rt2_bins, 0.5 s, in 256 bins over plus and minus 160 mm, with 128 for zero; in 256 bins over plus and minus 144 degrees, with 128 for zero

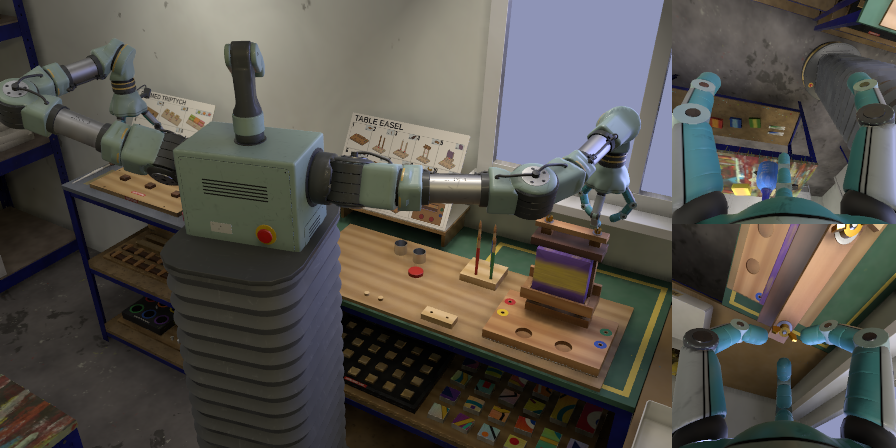R 325 -736 343, 0 -1 -100, 96 -28 0, 40, tips 0 -28 133, 25 14 132, -24 14 133. L 243 459 441, 0 0 -100, 48 -88 0, 142, tips 0 82 147, 71 -41 147, -71 -41 147. Base. Camera -1136 -600 1131, 81 29 -50, 32 -95 -3

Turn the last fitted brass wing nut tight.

0 128 128 125 128 128 176 182 128 128 128 128 128 128 128 128 128 128 128 128 128 128 128 0 128 128 128 128 128 128 128 128 128 128 128 128
